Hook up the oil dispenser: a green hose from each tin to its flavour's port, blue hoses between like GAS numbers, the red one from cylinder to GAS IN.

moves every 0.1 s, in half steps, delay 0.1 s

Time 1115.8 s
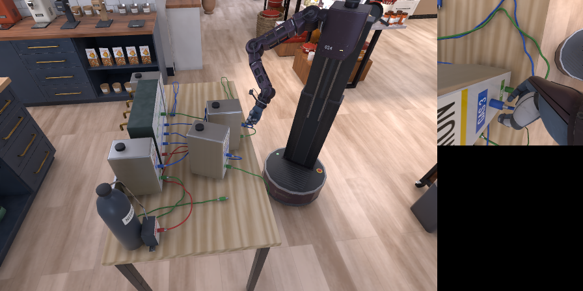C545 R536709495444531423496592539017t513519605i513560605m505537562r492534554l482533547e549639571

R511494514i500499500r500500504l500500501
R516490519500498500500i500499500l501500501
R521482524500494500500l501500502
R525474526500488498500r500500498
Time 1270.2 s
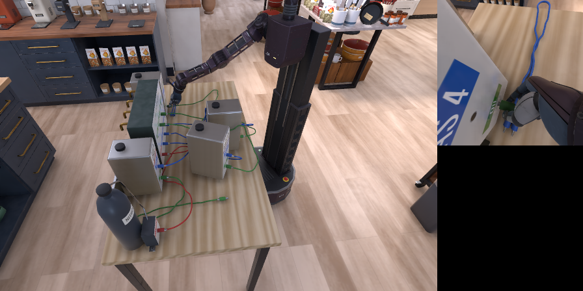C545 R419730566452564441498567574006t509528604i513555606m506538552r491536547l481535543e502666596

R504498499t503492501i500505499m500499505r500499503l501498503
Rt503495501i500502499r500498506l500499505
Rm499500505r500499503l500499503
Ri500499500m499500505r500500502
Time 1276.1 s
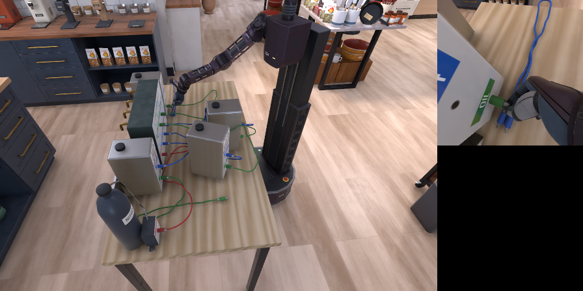C545 R423731566452562438492567574000t512536604i514544605m505537553r492535547l482535543e507672602

R500498500
R496498501t505526486i506473484r500501500
Rt504517491i504481490m500500502r500500501l500500501
R500498500t502499498i500500498m500498504r500499503l501498502
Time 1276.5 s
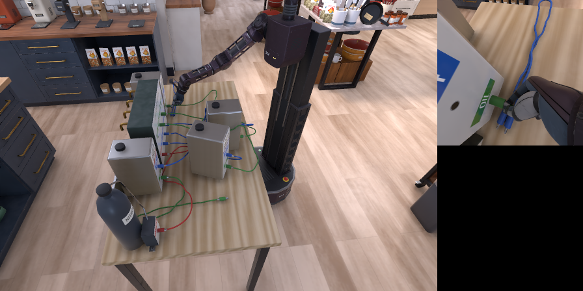C545 R423731566452562438492567574000t511536604i514544605m505537553r492536547l482535543e506671601

R502498502t502486501i499513501m500499508r500499505l500499504
R504496501t501484501i498516501r500499504
R506496501t501483501i499517501l500499503
R508498500t500492501i499508500m500500502r500500502l500500503
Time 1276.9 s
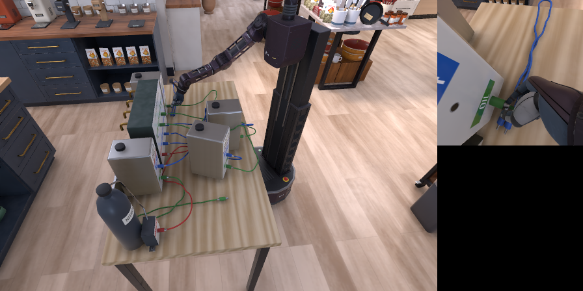C545 R423731566452562438492567574010t513524604i513555605m505536561r492535552l482533547e507672601

R508496500t500498500i500501500m500500501l500500504
R507492505t500502500r500500502l501500504
R510488510l501500502e505502526
R515482513r500500501l501500500
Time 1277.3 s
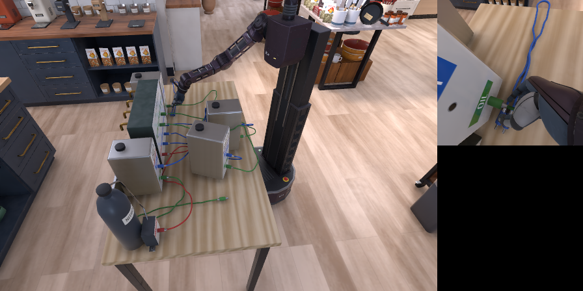C545 R424730567452562438492567574016t513519604i513559605m505536562r492534554l482533551e508672603

R523478516503496504500r500499501l500500499
R531474512507490505500
R541468511511482506500
R552466506514476510500
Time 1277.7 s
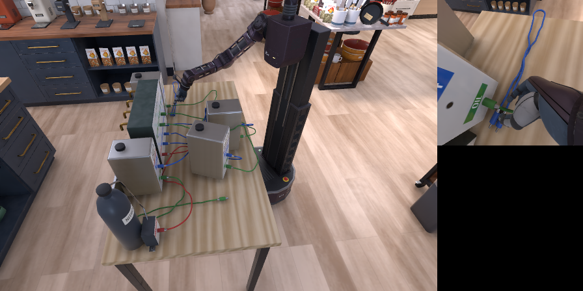C545 R429725570453563438487564576015t513520604i513559605m505536562r492534555l482533551e510674611

R562468502517470513500
R571470497521462516500
R577478489526456519500e529496564
R584488482529450523500
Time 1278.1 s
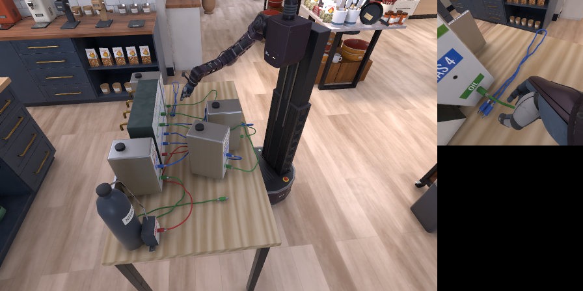C545 R442719571461568438464551578015t513520604i513559605m505536562r492534555l482533551e517676623

R588500481529446525500
R590510481529446525500
R590520483527448525500
R588528483525448526500
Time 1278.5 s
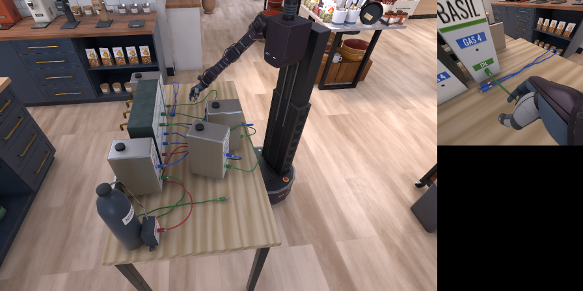C545 R460720567471575440430526567015t513520604i513559605m505536562r492534555l482533551e523675634

R581532488523454524500e531498533
R571534490518460521500
R558530493516468517500
R546524493513474514500
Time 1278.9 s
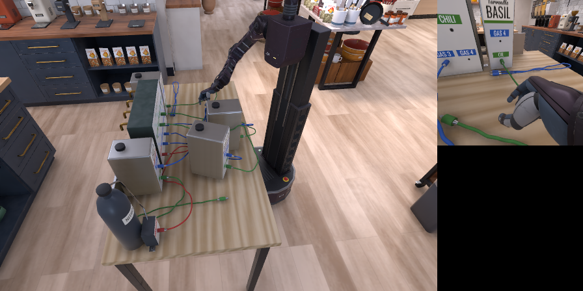C545 R475727565477579444410505544015t513520604i513559605m505536562r492534555l482533551e530676640

R533516494510480510500
R523512494505486507500
hold
hold
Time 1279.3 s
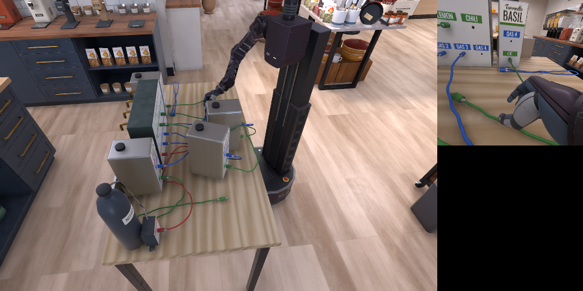C545 R482730564478581446405496532015t513520604i513559605m505536562r492534555l482533551e533676642

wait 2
R502500500
R502504500
R500514500502500500500
R500524498502500498500
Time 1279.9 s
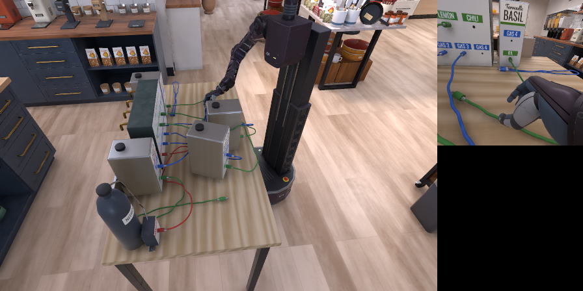C545 R482731565478581446405496532015t513520604i513559605m505536562r492534555l482533551e534676642

R500534498
R500536498
R502532500e500506490
R502522500e499502494
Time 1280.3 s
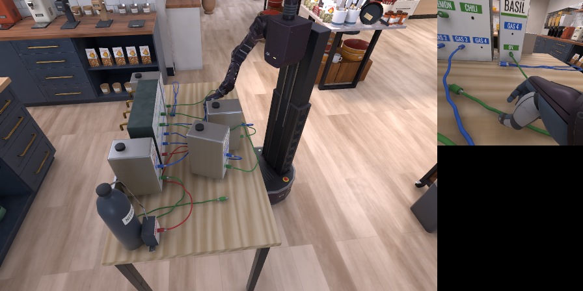C545 R482737565479582446405497532015t513520604i513559605m505536562r492534555l482533551e535679640

R500514498
R496510501
R487504505502502500500
R473502509502504500500
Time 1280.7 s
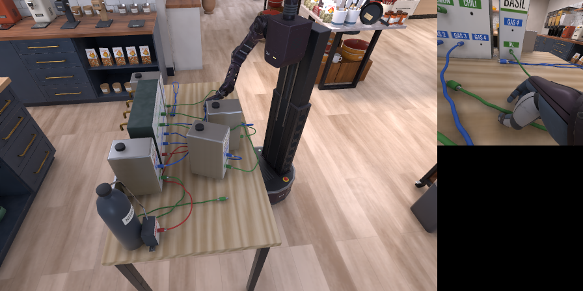C545 R481740565479582446405497532016t514519604i513559605m505536562r492534555l482533551e535679639

R461502511502506500500t498501500
R456502515500506500500t497501500
R456502515500506500500
R460500514500506500500t496502500
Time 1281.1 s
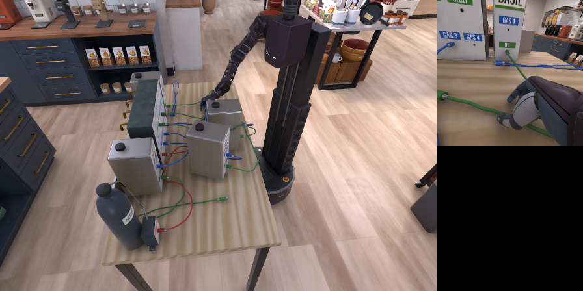C545 R474740567478582447407497535017t515519604i513559605m505536562r492534555l482533551e533678638

R462496513502506500500
R471482510t496503500
R488464502t497503500
R502454498t500501500
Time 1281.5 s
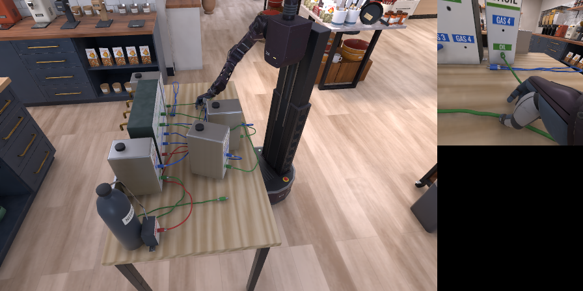C545 R467738570476582448408497538015t511521605i513559605m505536562r492534555l482533551e530677638

R506456497t502499500e487482517
R504470497e490486512
Re495492505
hold
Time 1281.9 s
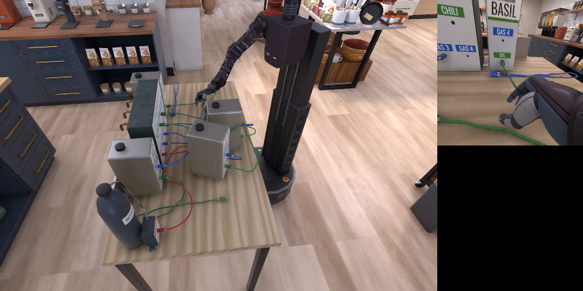C545 R468730570476582448408497538015t512520605i513559605m505536562r492534555l482533551e527674641

R502500498
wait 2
R498498498498498502500
R487496498499492504500
R474492501497482505500e474474513
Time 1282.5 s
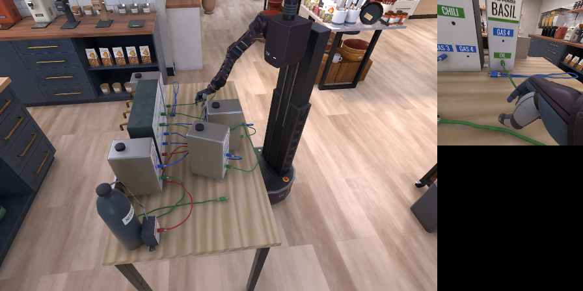C545 R467730570476582448407497538015t513520605i513559605m505536562r492534555l482533551e527673641

R461486508497474507500e461456520
R450480518495466507500e456444525
R447474533495462507500e457434529
R445466551497460505500e460424534
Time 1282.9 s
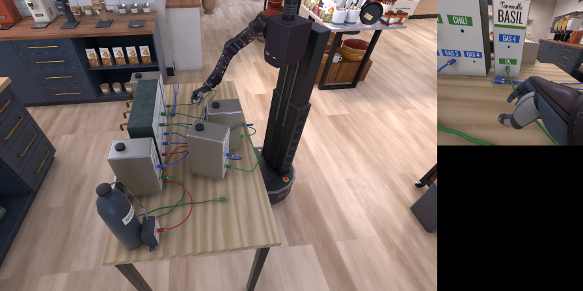C545 R460728571482580442403493522015t513520605i513559605m505536562r492534555l482533551e521666644

R448456569498462502500e466418537
R453450584500464498500
R465446594499470496500
R474442597499476494500
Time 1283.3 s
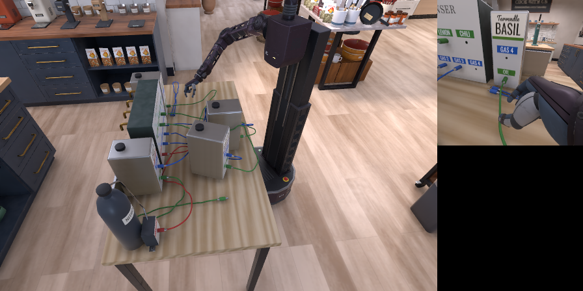C545 R450720584496578438400492496015t513520605i513559605m505536562r492534555l482533551e514651651

R485444590498480492500
R494452574498486492500
R500466553499492496500
R501480528500496498500
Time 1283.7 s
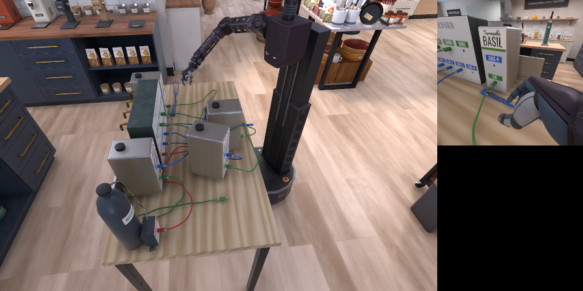C545 R446709602509578438402496482015t513520605i513559605m505536562r492534555l482533551e514637657

hold
hold
hold
hold
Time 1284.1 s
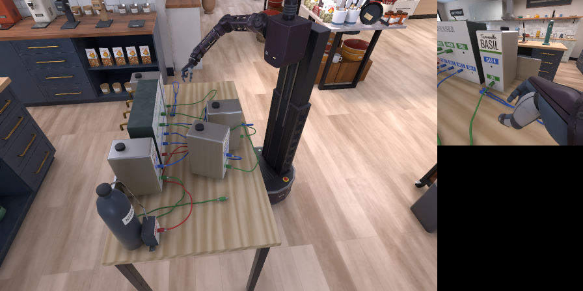C545 R446707606511577438402497480015t513520605i513559605m505536562r492534555l482533551e514635658

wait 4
B502506497
R502500498 B504515493
B507524489
B509532486
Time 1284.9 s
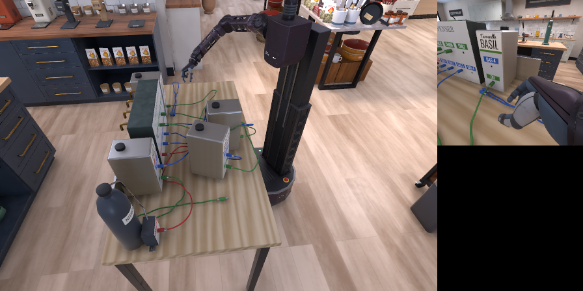C545 R447707606510577437402497481015t513520605i513559605m505536562r492534555l482533551e516635656

R501496494502500500500 B512540483
B514547480
B516553477
B518558475
